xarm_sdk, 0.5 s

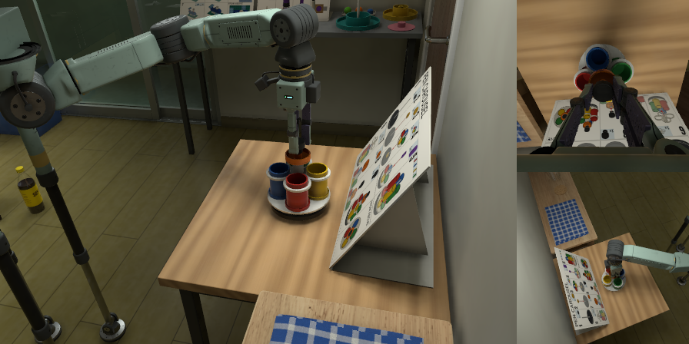R 827 -54 173, 0 0 -100, 34 94 -1, 32. Camera 822 -896 662, -8 83 -56, 100 5 -7
arm.set_servo_cartesian([827.3, -53.9, 172.5, -179.7, 0.0, 160.2])
arm.set_gripper_position(223)

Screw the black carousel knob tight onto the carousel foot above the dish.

arm.set_servo_cartesian([828.2, -53.8, 170.6, -179.8, 0.1, 159.8])
arm.set_gripper_position(295)
